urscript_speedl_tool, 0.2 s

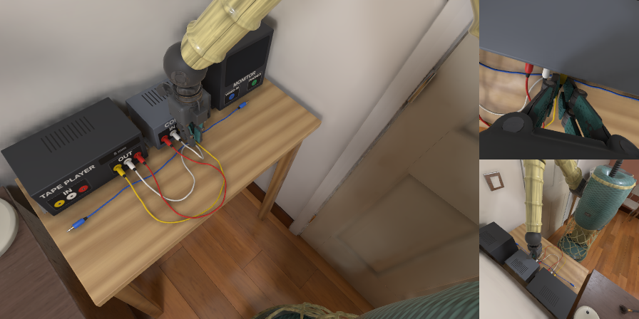R -69 633 472, 0 100 0, 72 0 69, 10. Camera 679, 8 84 54, 100 -9 0

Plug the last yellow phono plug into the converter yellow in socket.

speedl(in_tool([0.022, -0.003, 0.004, 0.00, 0.00, 0.00]), a=5)
rq_move(254)
